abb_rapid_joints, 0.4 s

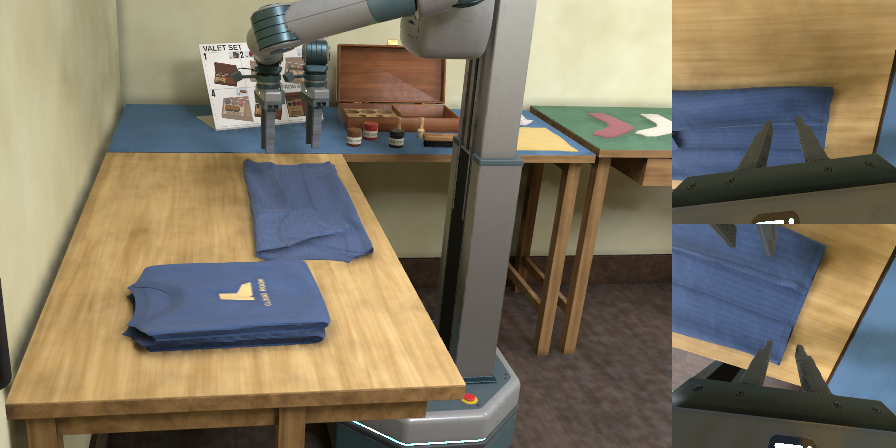R joints 45 54 -90 136 46 -83 74, 329 -233 80, 0 2 -100, 18 -98 -2, 43. L joints 74 -5 -108 87 74 -74 -76, 468 -140 91, -1 3 -100, 13 -99 -3, 42. Torso joints 874. Base. Camera 638 1971 710, -16 -91 -37, -99 15 5
T_ROB_R: MoveAbsJ [45.3,53.9,-89.5,136.1,46.0,-83.5,74.1], vmax, fine, tool0;
T_ROB_R: g_MoveTo 43.0;
T_ROB_L: MoveAbsJ [73.6,-4.6,-108.5,87.4,74.1,-74.4,-75.7], vmax, fine, tool0;
T_ROB_L: g_MoveTo 42.5;
Set_torso [873.8];
Set_base [0.0,0.0,0.0];

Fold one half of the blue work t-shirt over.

T_ROB_R: MoveAbsJ [40.5,54.6,-88.5,134.0,42.3,-79.1,82.3], vmax, fine, tool0;
T_ROB_L: MoveAbsJ [68.7,-18.9,-109.5,63.8,76.1,-74.1,-92.0], vmax, fine, tool0;
Set_base [-0.1,0.1,0.0];
